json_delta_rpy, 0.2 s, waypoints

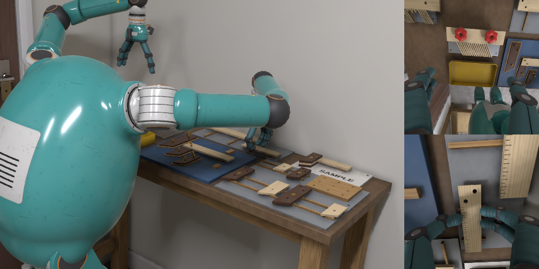R 586 -233 4, 1 0 -100, 100 -2 1, 28, tips 0 -23 129, 12 21 131, -12 21 131. L 439 198 237, 0 0 -100, 0 -100 0, 126, tips 0 75 145, 12 -74 147, -12 -74 147. Base. Camera -854 -1062 640, 76 56 -34, 61 -79 5

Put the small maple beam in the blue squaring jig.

{"right": {"position": {"x": 0.0, "y": 0.0, "z": 15.0}, "rotation": {"roll": -0.4, "pitch": 0.1, "yaw": -0.5}, "grip": 0.10, "thumb": {"thumb_x": 0.0, "thumb_y": 5.6, "thumb_z": -2.1}, "index": {"index_x": 0.0, "index_y": -6.0, "index_z": -2.0}, "middle": {"middle_x": 0.0, "middle_y": -6.0, "middle_z": -2.0}}, "left": {"position": {"x": 0.1, "y": 0.4, "z": 0.0}, "rotation": {"roll": -0.2, "pitch": 0.0, "yaw": 0.0}}}
